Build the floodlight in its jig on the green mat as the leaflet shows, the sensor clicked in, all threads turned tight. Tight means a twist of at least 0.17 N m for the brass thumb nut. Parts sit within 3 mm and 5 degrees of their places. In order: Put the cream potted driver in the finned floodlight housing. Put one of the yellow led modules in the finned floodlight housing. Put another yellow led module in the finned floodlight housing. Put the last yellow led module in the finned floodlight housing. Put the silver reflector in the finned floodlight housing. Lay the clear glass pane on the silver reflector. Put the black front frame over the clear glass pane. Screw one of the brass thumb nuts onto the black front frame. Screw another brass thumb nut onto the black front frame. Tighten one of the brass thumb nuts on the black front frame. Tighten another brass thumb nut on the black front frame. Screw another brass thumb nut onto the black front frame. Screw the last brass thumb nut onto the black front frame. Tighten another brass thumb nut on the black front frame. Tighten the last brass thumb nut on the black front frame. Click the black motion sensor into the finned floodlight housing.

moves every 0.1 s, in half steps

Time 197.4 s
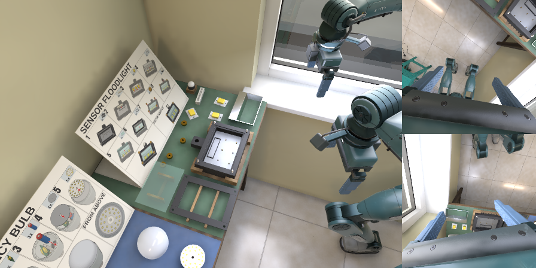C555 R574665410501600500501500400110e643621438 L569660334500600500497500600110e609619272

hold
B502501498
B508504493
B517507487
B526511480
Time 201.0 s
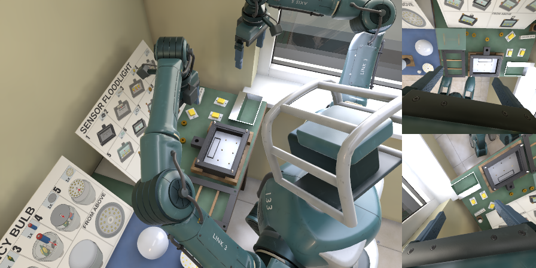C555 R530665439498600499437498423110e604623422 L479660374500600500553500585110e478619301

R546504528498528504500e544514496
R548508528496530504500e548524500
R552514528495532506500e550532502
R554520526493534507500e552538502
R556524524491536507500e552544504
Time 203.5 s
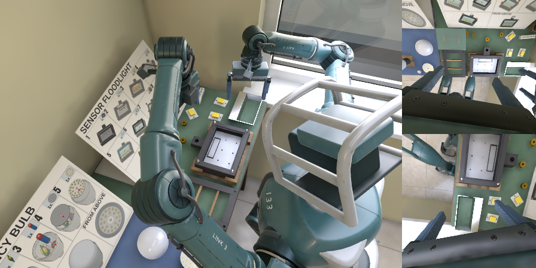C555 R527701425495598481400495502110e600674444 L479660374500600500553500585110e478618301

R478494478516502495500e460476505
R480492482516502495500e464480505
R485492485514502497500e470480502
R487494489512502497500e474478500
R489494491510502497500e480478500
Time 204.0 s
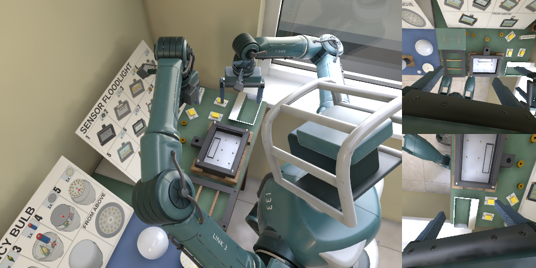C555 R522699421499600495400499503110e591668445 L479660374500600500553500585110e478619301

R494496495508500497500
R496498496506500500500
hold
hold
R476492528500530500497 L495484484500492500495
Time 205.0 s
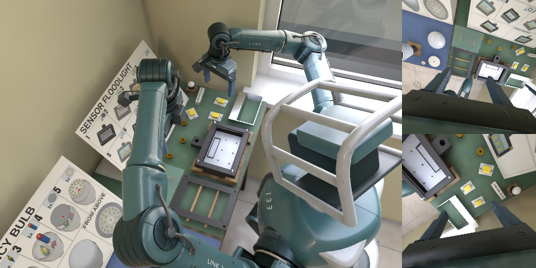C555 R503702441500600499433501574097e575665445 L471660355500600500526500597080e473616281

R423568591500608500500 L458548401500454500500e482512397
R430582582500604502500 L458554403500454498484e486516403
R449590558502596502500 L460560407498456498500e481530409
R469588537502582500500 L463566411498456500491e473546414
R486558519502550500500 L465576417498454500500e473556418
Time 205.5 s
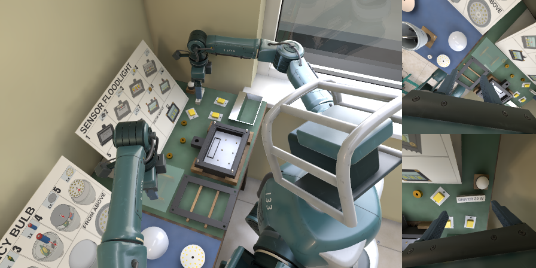C555 R488723459501600500517500599097e561671442 L460676329501600500484500599050e468623255

R495522506500518502500 L466584423500454500500e476564424
L470590432500456500500e477568434
L477598444498456500500e478568448
L485598463498458500500e477566466
L490588479500464500500e480556480
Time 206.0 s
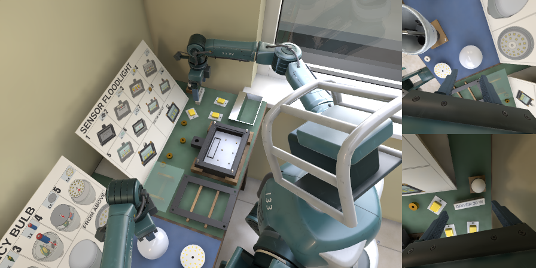C555 R487726460500600500525500597097e560673442 L453701312501600500445501583050e461641238

L495552492500478500500e489528491
L500518498e496508498
hold
hold
R500520500500502500500
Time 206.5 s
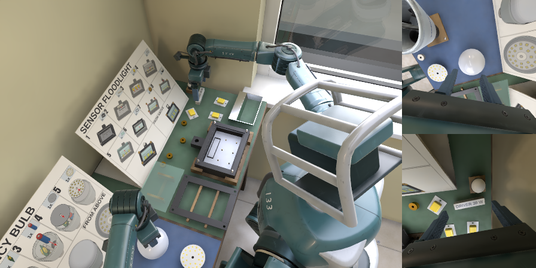C555 R487726460500600500525500597097e560673442 L453708311501600500437501578050e460645237

R500540502
R500544502
R498536502
R500520500
R500508500
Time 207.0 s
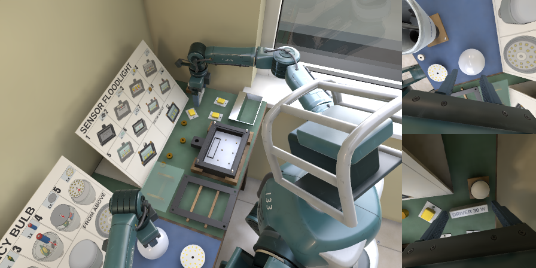C555 R487735460500600500526500597097e560676442 L453708311501600500437501578050e460645237

R500500500
R500500500500500500479
hold
hold
hold
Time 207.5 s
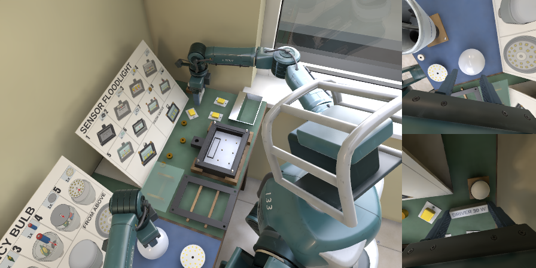C555 R487735460500600500526500597080e560676442 L453708311501600500437501578050e460645237

hold
hold
R500500500500500500496
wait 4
R503468488500502500500
R506438471
R513430437500504500500
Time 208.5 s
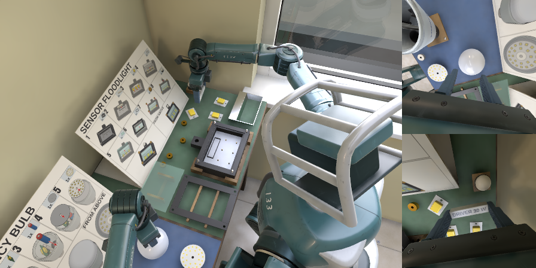C555 R488726455500600500527500596079e562674443 L453708311501600500437501578050e460645237

R520444402
R523458384500504498500
R524468378500506498500
R526478375498506500500
R526484373498504500500
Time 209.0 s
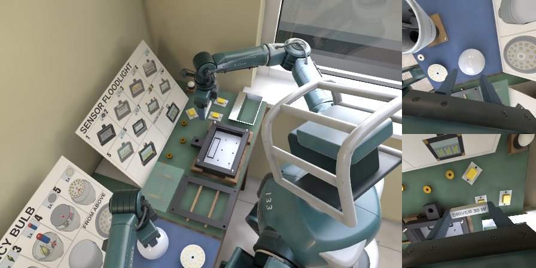C555 R494717424499600501531500595079e566670444 L453708311501600499437501578050e460645237

R526490373498504498500
R524498374498506498500e469488490
R521520390
R519540410498504500500
R512554447
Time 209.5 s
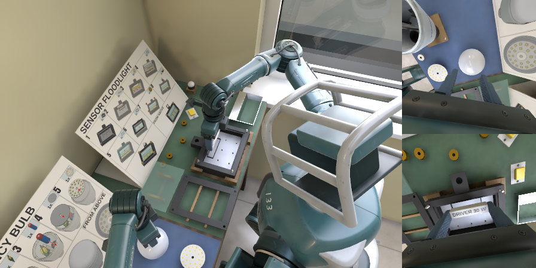C555 R500721395500600500535500594079e560669442 L453708311501600499437501578050e460645237

R503552482
R500532498
R500512500
hold
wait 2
R498500500
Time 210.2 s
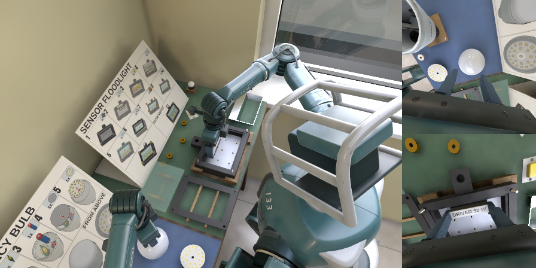C555 R500727394500600499535500594079e559673442 L453708311501600500437501578050e460645237

R498504500
R498508500
R498510500
R500510500
R502508500
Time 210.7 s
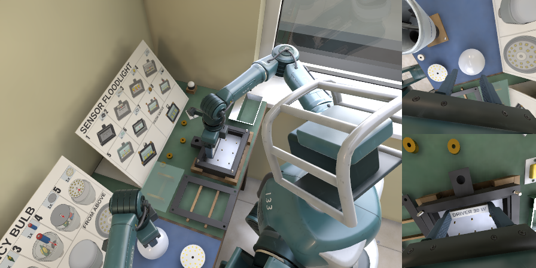C555 R499729394500600499535501594079e558674442 L453708311501600500437501578050e460645237

hold
R500502500500500498500
hold
hold
R500502502500500500510
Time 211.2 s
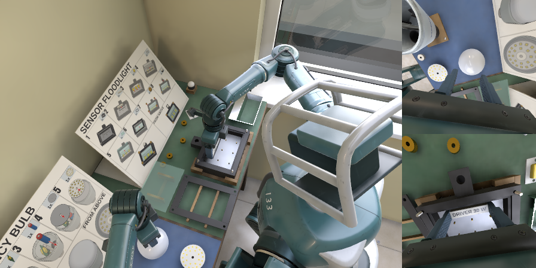C555 R499729394500600499535500594079e558674442 L453708311501600500437501578050e460645237

R500502502500500500509
hold
hold
R500496500
R500470500
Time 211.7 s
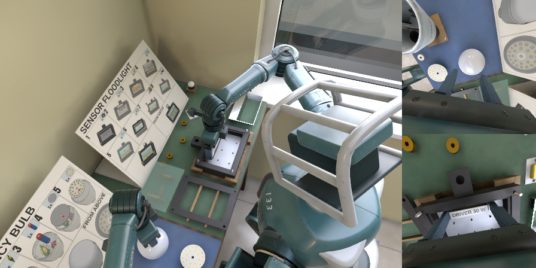C555 R499730395500600499535500594088e558674442 L453708311501600500437501578050e460645237

R500438504500500500473
R501434540
R505448586502500500460
R507470616500500500463
R508490624e561498513
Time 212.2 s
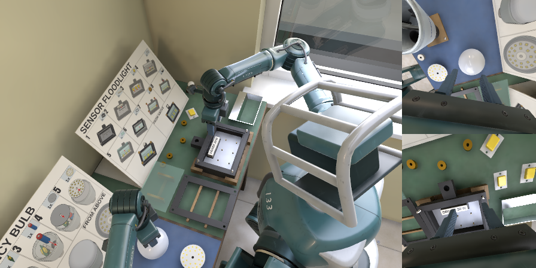C555 R500716411500600500535500594052e567669444 L453708311501600500437501578050e460645237

R508510624
R507526616502500500500
R504546576
R500554528
R500538502
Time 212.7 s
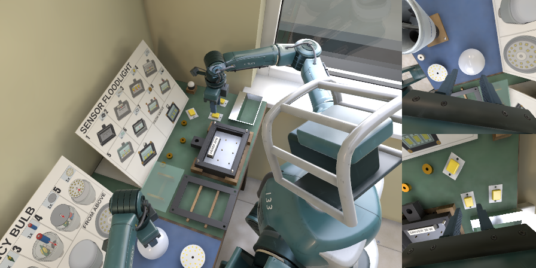C555 R502724434501600499535500594033e576673446 L453708311501600500437501578050e460645237

hold
hold
hold
R498520500
R498538500
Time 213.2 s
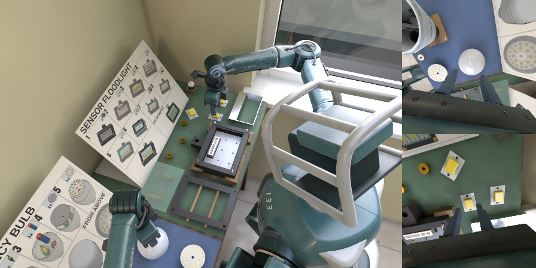C555 R502727434501600500535500594033e576674446 L453708311501600500437501578050e460645237

R500542500
R500534500
R500520500
hold
hold
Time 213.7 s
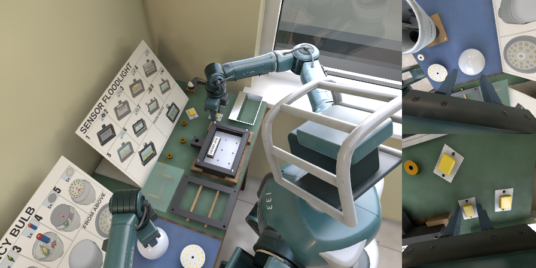C555 R502735434501600500535500594033e576677446 L453708311501600500437501578050e460645237

R500500500500500500485
hold
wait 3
R500500500500500500496
hold
hold
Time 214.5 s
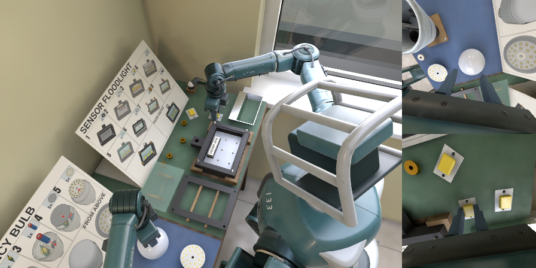C555 R502735434501600500535500594021e576677446 L453708311501600500437501578050e460645237

R500470500
R500438498
R503414486
R507408465e496462498
R514432429e492464497
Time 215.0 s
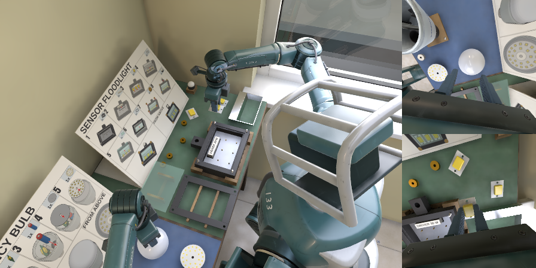C555 R503716429500600500535500594021e576671445 L453708311501600499437501578050e460645237

R522468396e488480497
R526496381
R526510377
R526528381
R523542392
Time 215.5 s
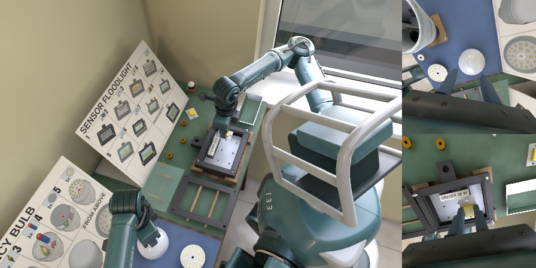C555 R509718397500600501535499594021e569668444 L453708311501600500437501578050e460645237

R514552431
R507554467
R503536490
R500514498
hold
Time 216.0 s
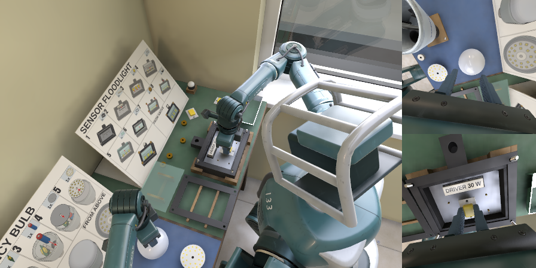C555 R511727390501600500535500594021e564673443 L453708311501600500437501578050e460645237

hold
hold
R500502500
R500504500
R500508500500498500500
R500510500
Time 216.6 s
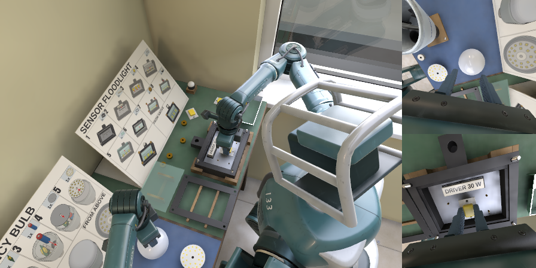C555 R511728390501600500534500594021e564673443 L453708311501600500437501578050e460645237

R500512500
R500510500
hold
hold
R500500500500500500510
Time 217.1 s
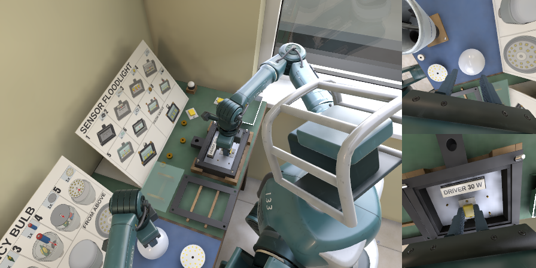C555 R511730390500600500534500594021e564674443 L453708311501600500437501578050e460645237

R500500500500500500509
hold
hold
hold
R500478502
R500448506
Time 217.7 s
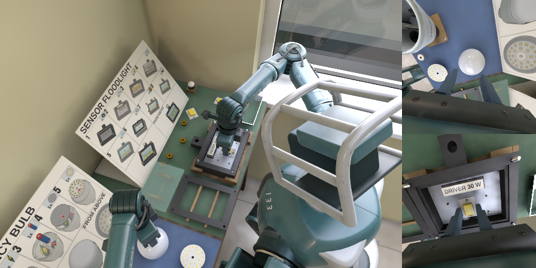C555 R511726391500600500534500594030e564673443 L453708311501600500437501578050e460645237

R497442540500504500500
R495456589500506500503e553480508
R494474619500506500500e569488510
R494486625500506500500
R492496627500506500500
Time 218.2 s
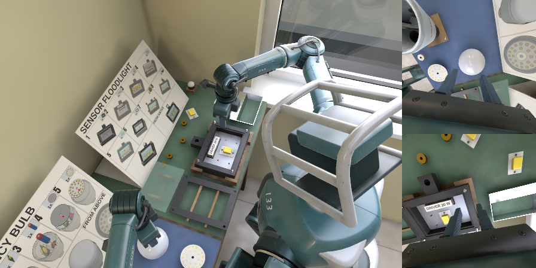C555 R510717417500600500539500592033e577669445 L453708311501600500437501578050e460645237

R492504627500506500500
R494512625502506500500
R494518623502506500500
R495530607
R495542583502504500500
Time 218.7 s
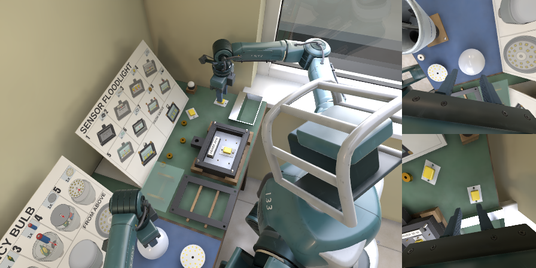C555 R508723448501600499543500590033e583672446 L453708311501600500437501578050e460645237

R496536546
R497516516
hold
hold
R498520500
